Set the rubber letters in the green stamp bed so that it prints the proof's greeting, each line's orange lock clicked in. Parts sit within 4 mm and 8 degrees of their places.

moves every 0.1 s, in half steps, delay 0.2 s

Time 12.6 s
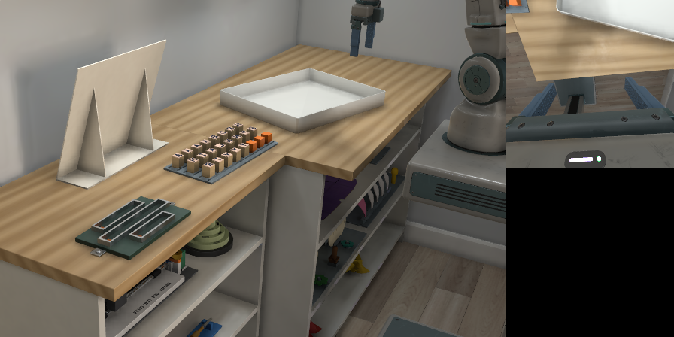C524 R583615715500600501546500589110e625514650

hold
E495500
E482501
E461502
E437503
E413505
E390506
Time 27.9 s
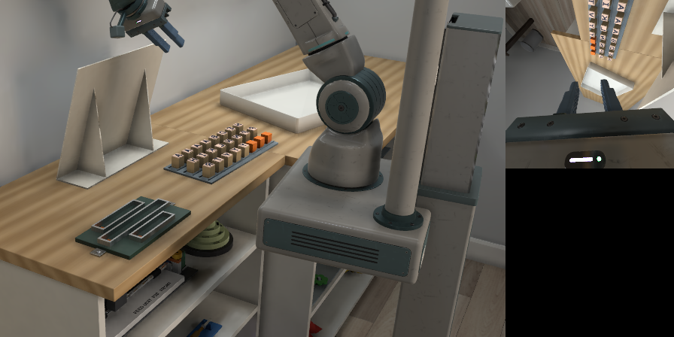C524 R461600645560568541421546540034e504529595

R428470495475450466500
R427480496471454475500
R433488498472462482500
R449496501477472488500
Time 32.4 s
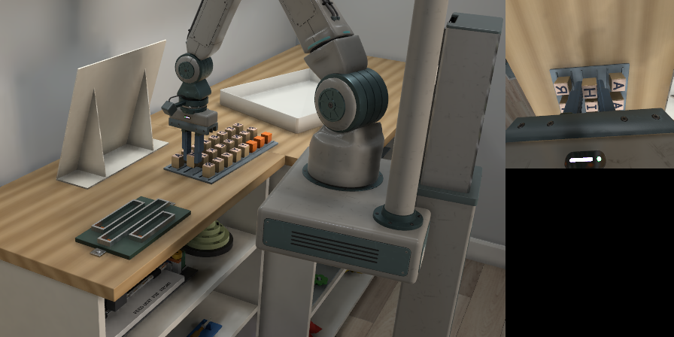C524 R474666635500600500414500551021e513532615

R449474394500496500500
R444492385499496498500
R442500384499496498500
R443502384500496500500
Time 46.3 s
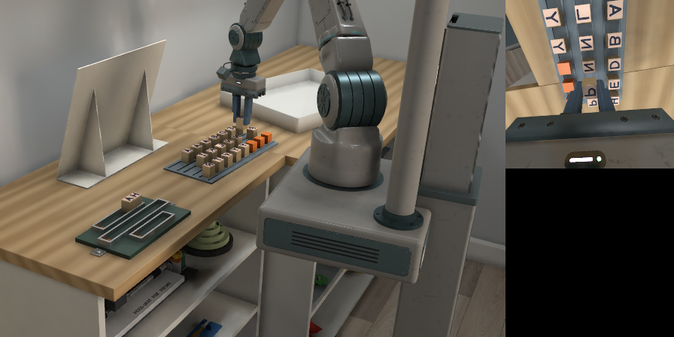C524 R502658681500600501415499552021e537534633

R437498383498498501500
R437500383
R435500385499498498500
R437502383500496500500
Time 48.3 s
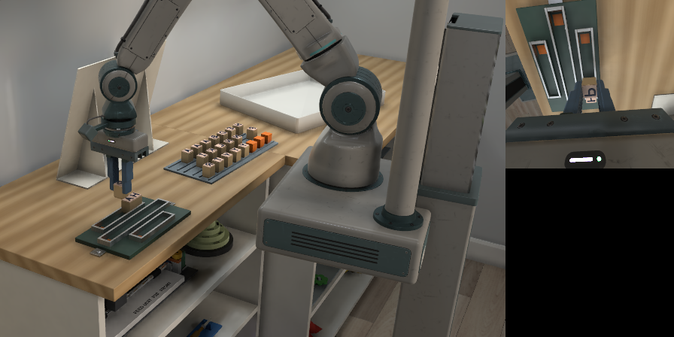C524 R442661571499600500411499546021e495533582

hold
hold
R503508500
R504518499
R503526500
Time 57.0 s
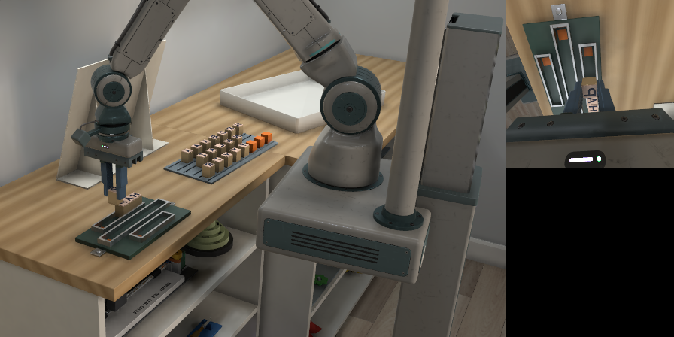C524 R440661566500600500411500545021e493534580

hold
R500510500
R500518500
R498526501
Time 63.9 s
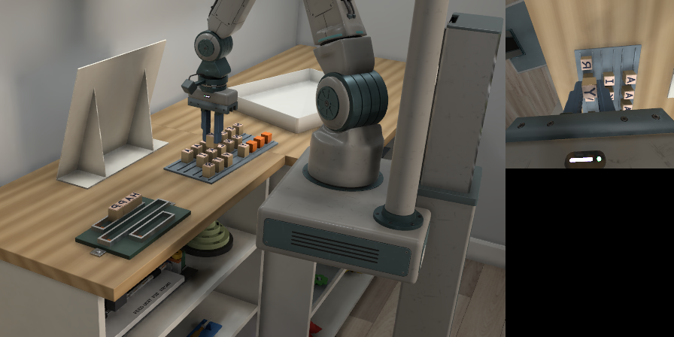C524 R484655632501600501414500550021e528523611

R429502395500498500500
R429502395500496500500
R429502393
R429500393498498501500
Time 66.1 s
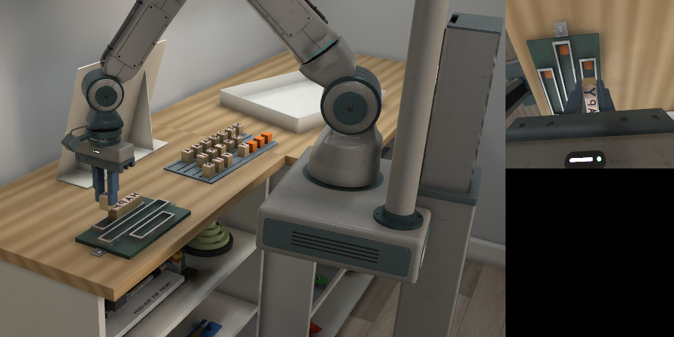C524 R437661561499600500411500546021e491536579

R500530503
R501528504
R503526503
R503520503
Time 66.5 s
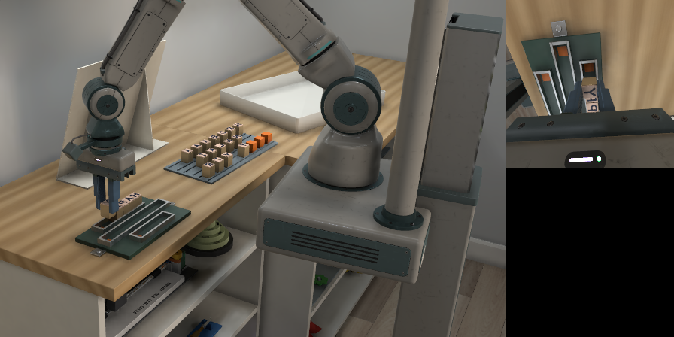C524 R437666561500600500411500546021e488539579

R503514503
R501508502
hold
hold
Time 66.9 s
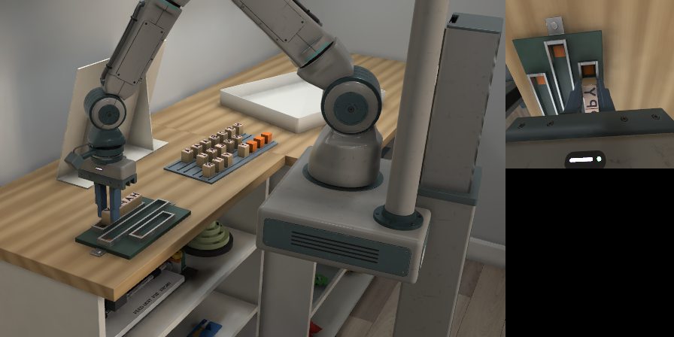C524 R437671561499600500411500546021e486541579

R500500500
hold
hold
hold
R500500500500500500513
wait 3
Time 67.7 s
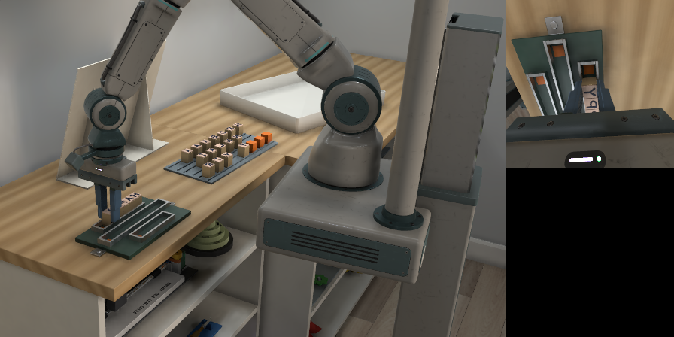C524 R437671561500600500411500546033e486541579

R500490500
R500464500
R509440514
R530432545
R551444577
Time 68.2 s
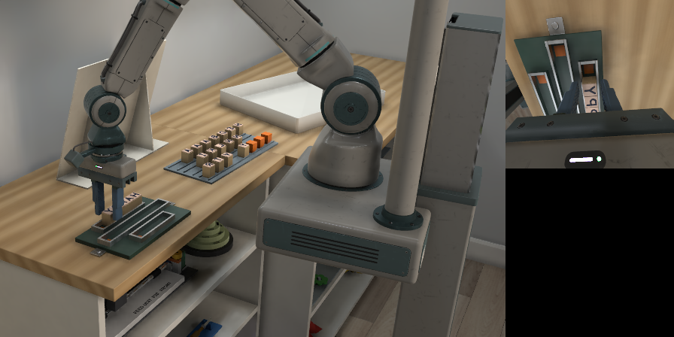C524 R437668561499600500411500546034e488539579

R563466598
R570486606500502500500
R574496610
R574498610500502500500
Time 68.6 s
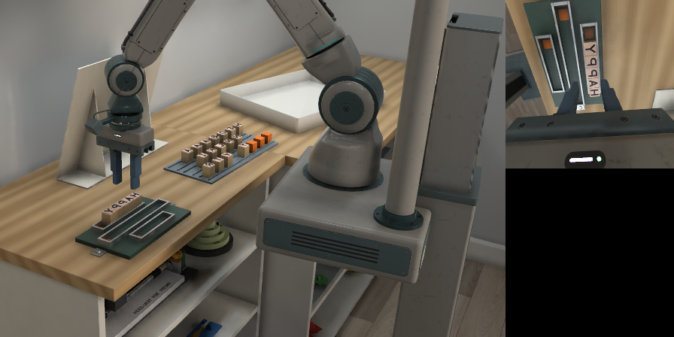C524 R446657575499600500411499546034e500529587

R572498612
R571500610502502499500
R572500609502504499500
R572500609
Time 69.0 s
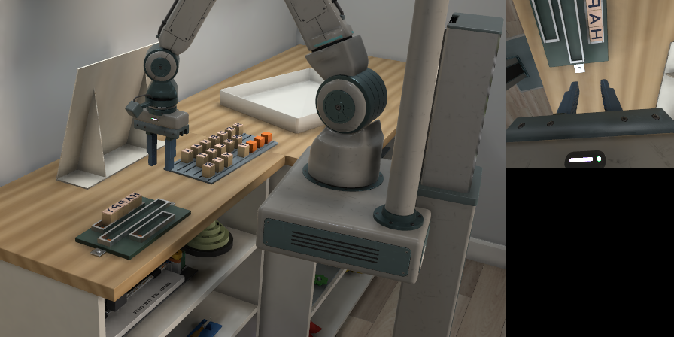C524 R460656596499600500412499547034e512525597

R571498610499502498500
R571500610499502498500
R571500610
R572500609502502499500
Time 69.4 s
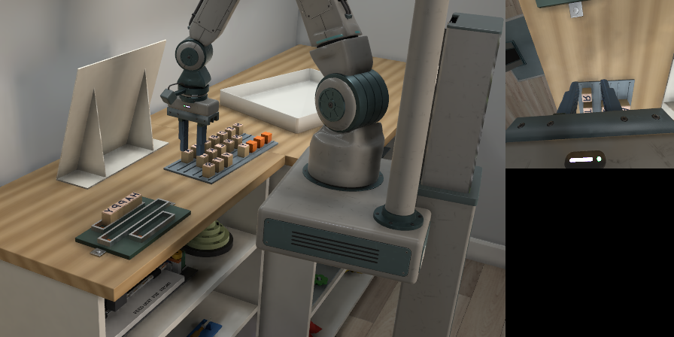C524 R477656622499600500413499549034e522523607

R572500609
R571500610501502502500
R571502610500504500500
R569506604
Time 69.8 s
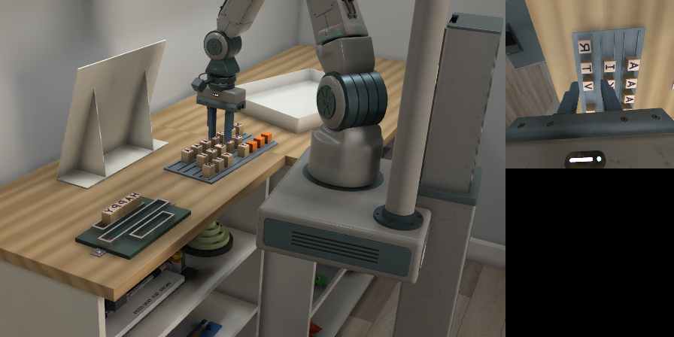C524 R492656645500600500413500550034e533525617

R558518592
R546528571
R527536542
R513532518
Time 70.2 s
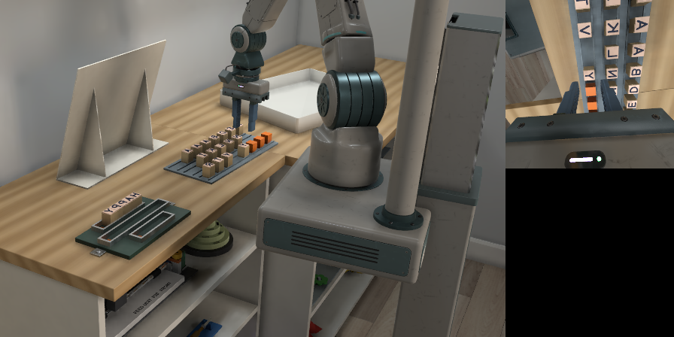C524 R506658667500600500414500551034e542529628

R502518506
R501504502
hold
hold
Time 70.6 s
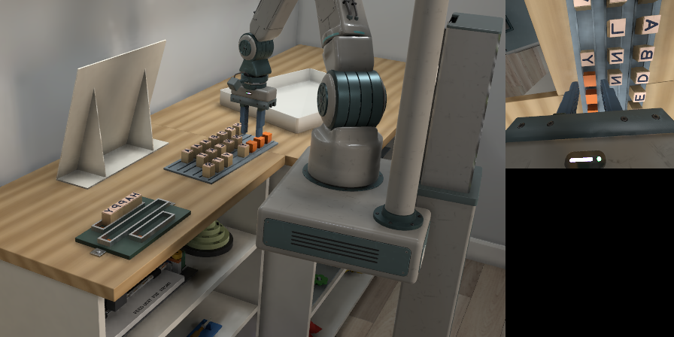C524 R510664673500600500414500551034e543534634

R500514500501502502500
R500530497
R500536497
R500532500
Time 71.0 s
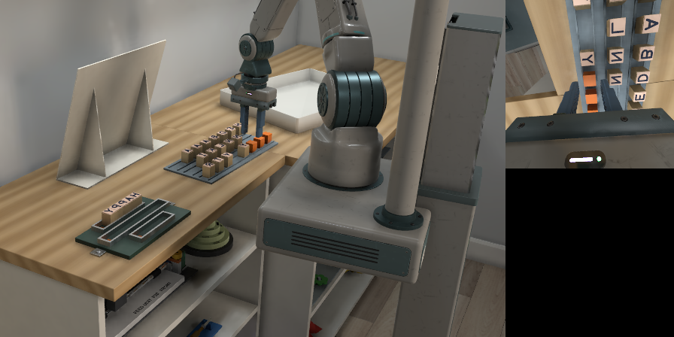C524 R510665673500600501414500552034e542534634

R500522500
R500514500502500499479
R500506500
hold
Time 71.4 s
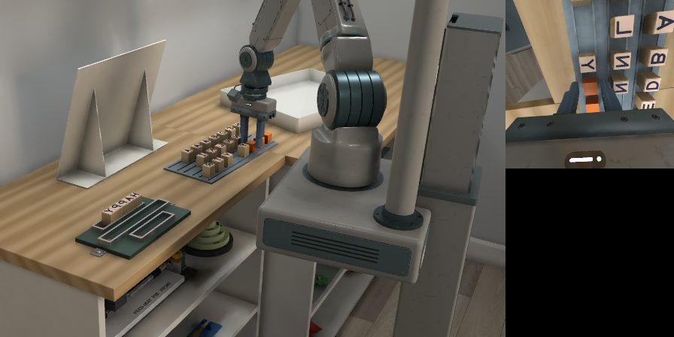C524 R510671673500600501414499552034e540538637

hold
hold
hold
R500494500
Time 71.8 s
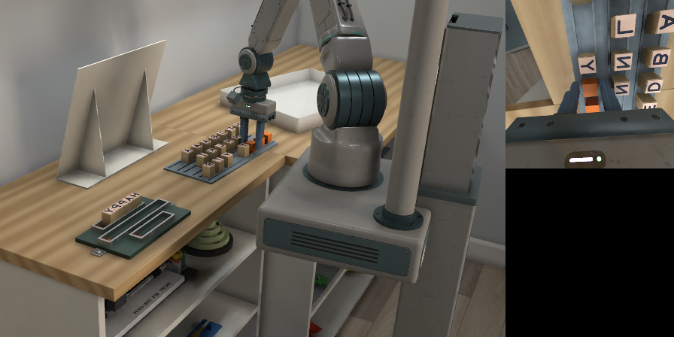C524 R510672673500600501415499552021e539538637

R500468500
R496440495
R479422468
R459426435
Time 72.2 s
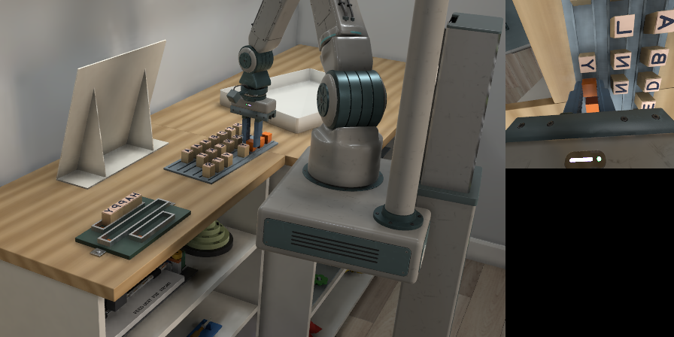C524 R510671673500600501414500552021e540537636

R440450406
R429476393498498501500
R427494387498498501490
R425500385
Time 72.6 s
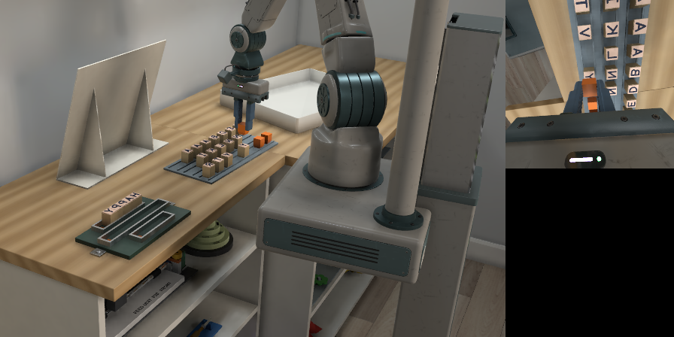C524 R503655661500600502414499552021e540526623

R424500384499498498500
R425500385499496498500
R425500385498496501500
R425500385
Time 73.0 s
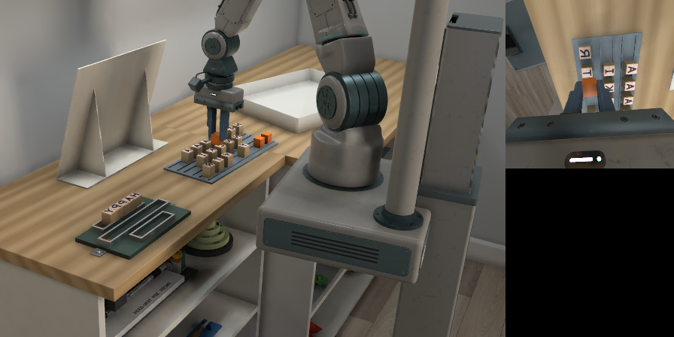C524 R487655637500600501414499551021e529523612

R425500385498498501500
R425502385500498500500
R425502385500498500500
R423500385
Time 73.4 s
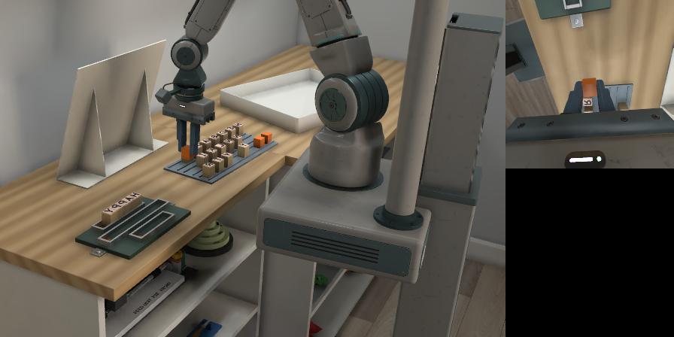C524 R471655612499600501413499549021e519523603

R424500386498496501500
R425500385
R425502385
R427504387500498500500
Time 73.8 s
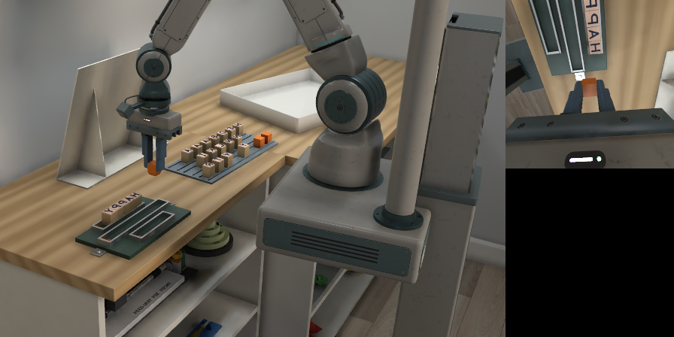C524 R455655588499600501412499547021e507526592

R433510397
R443516412
R461526441
R478532467
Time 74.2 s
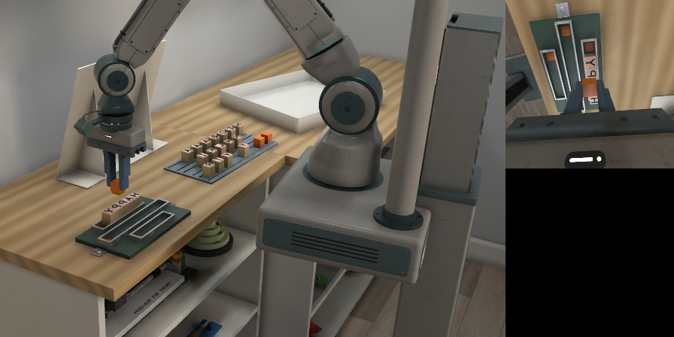C524 R440656565499600501411499546021e496532582

R490522488
hold
hold
hold
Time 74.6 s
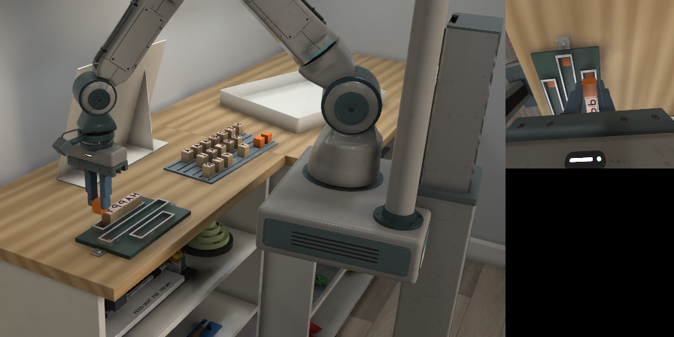C524 R434662556499600500411499546021e489538577

R503498500500498500500
R506500501498496501500
R504508502
R503518503
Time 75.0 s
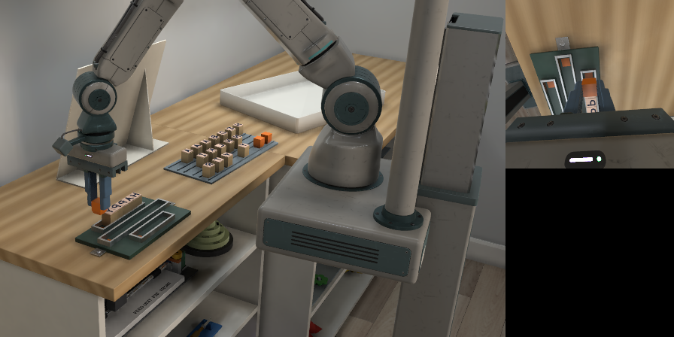C524 R434661556499600500411499546021e489537577

R501526502
R503528503
R503526503
R503522503
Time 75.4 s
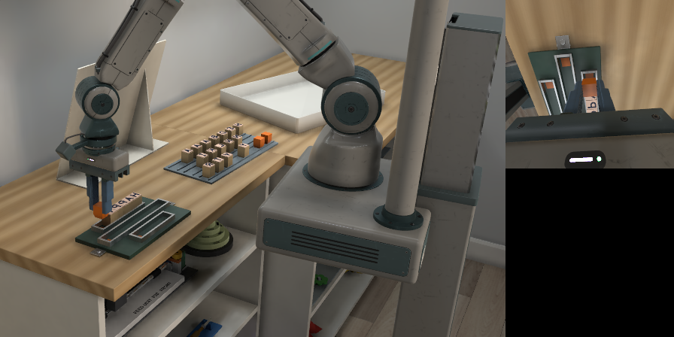C524 R434665556499600500411499545021e488539577

R501520502
R501520502
R498520501
R503520503
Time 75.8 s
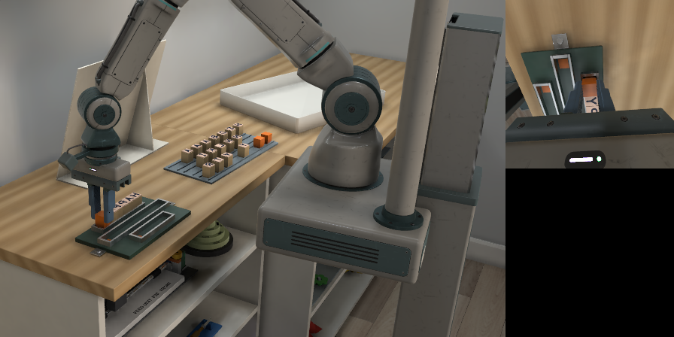C524 R435669557499600500411499545021e485541577

R503518503
hold
hold
R503512503
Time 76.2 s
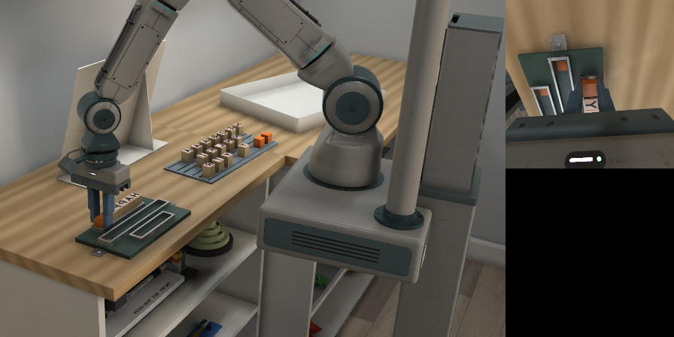C524 R435671556498600500410499544021e484542576

R503506503
R503500503
R503498503
R503496503
hold
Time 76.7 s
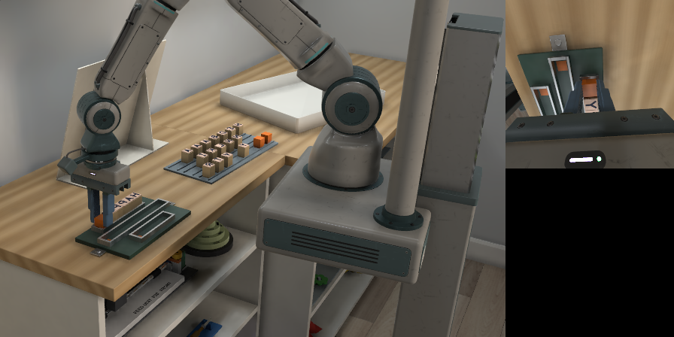C524 R435671556498600500410499544021e485542576

hold
R501500502
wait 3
R500500500
hold
hold
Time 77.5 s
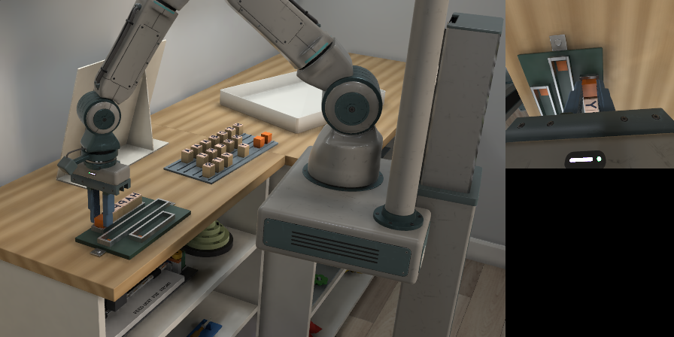C524 R435671556498600500410499545021e485542576

hold
R500500500498500501513
hold
hold
hold
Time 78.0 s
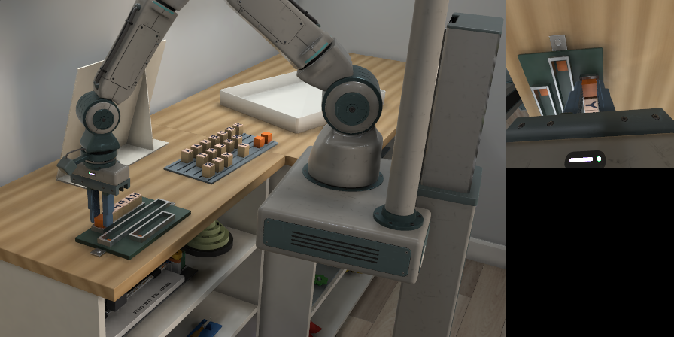C524 R435671556499600500410499545032e484542576

R501492502
R501466502
R506440511
R517430543
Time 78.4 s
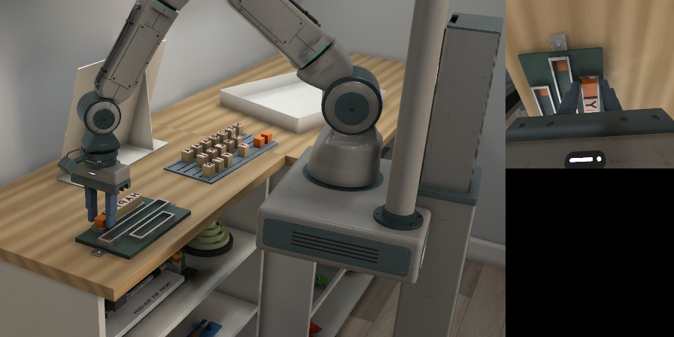C524 R435671556498600499410499545034e485542577

R531440575502502499500
R542462603
R548482614499502498500
R550494620499502498500
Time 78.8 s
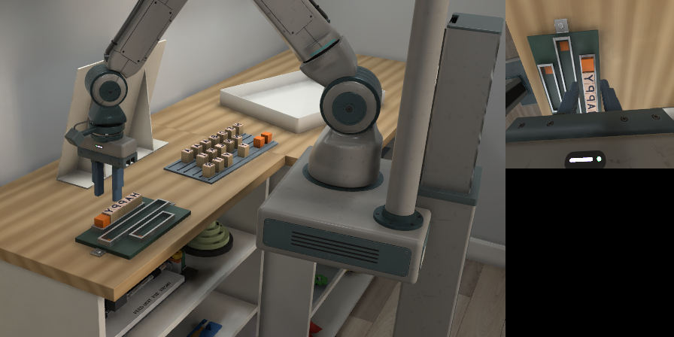C524 R438658565498600500411498545034e494533582

R550498620
R552500618502502499500
R552500618
R550500620500504500500
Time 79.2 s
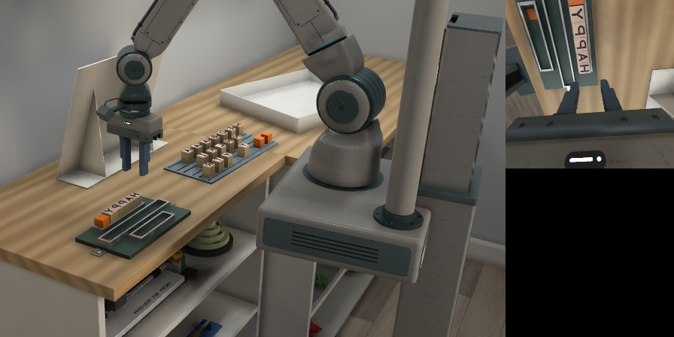C524 R448656589499600500411499546034e504528594

R549500621
R549500621
R549500618502502499500
R549500618
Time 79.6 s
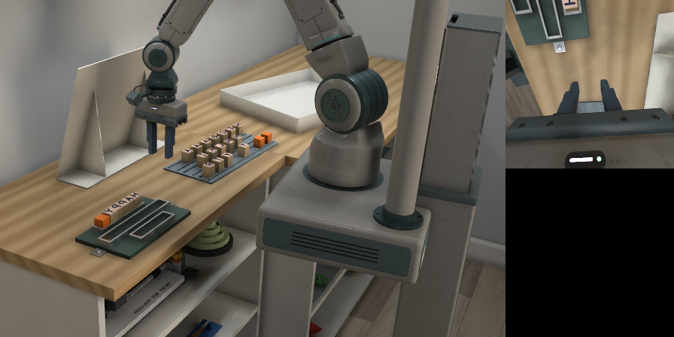C524 R459656615499600500412499548034e513527606

R550500620500502500500
R550502620500504500500
R550502620
R549502618
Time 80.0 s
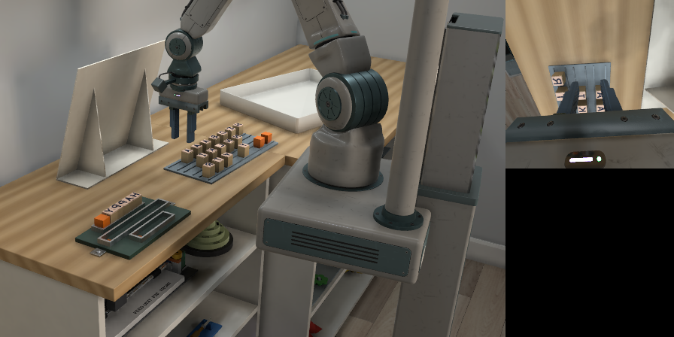C524 R470656640499600500413499549034e521529617

R546506615500502500500
R542518600
R532530580
R520536549
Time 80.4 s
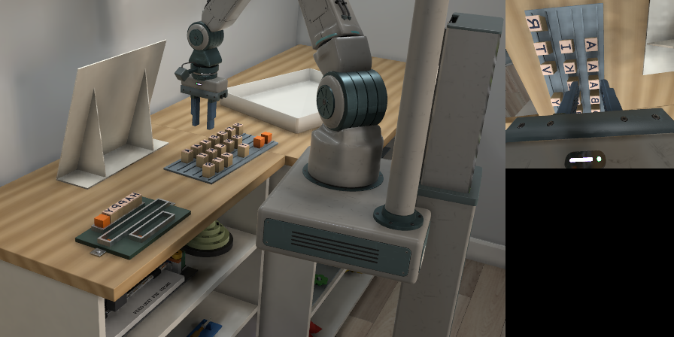C524 R479656662500600500413500550034e529534629

R509534524503500500500
R502522506
R500508500
hold
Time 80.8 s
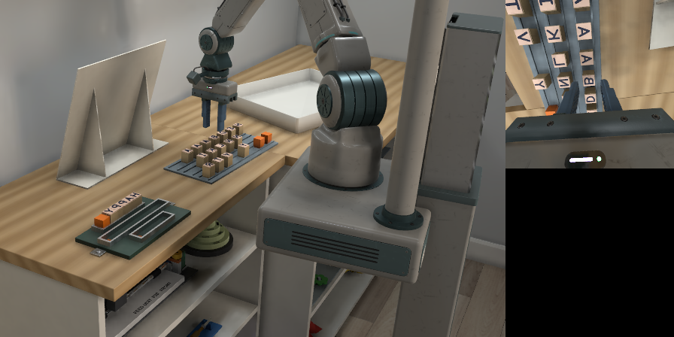C524 R485663677500600500414500551034e530540637

hold
R500514497500502500500
R503528495
R502534496499502498500
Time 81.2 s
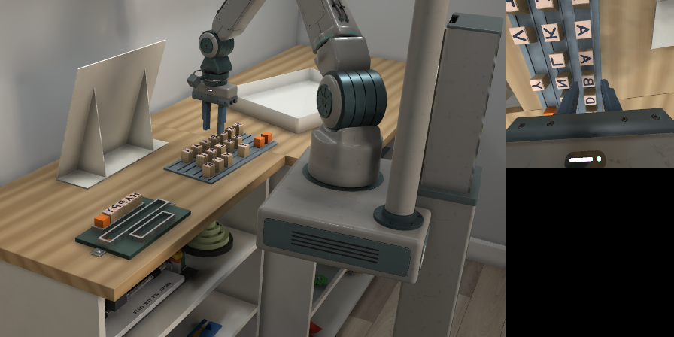C524 R485664677500600501414499551034e530541637

R502530499
R500522500
R500514500500500500479
R500506500
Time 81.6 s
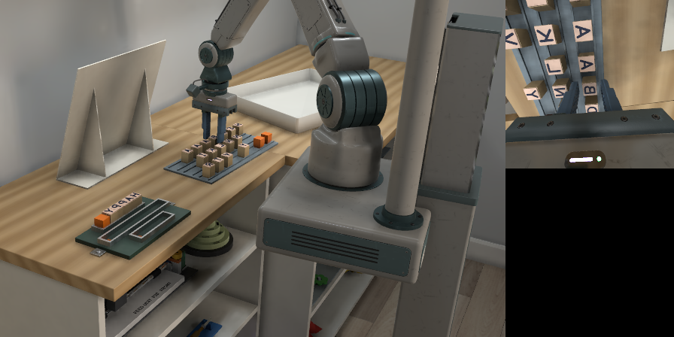C524 R485671676500600500415500552034e527544639

hold
hold
R500496500
R500470500
R498440494
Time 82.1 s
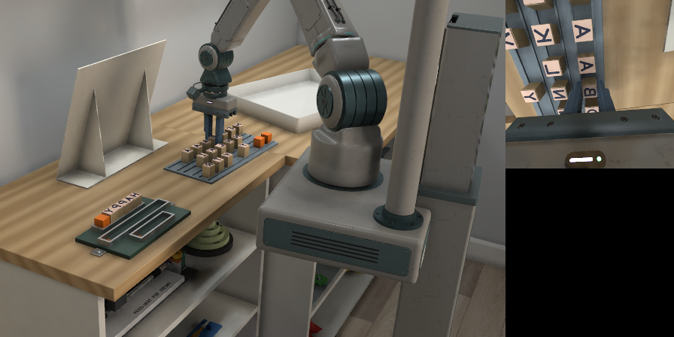C524 R485672676500600500415500552021e527545640

R491422464
R480424426
R470448392500498500500
R466476375500496500500
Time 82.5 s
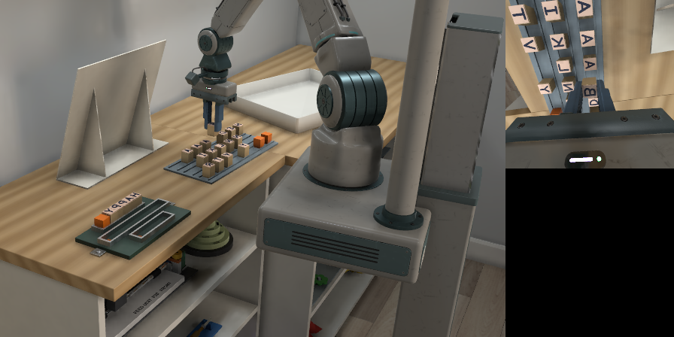C524 R484660671500600500415500552021e530538634

R464494369500496500500
R462498367
R464498366497496500500
R465500368
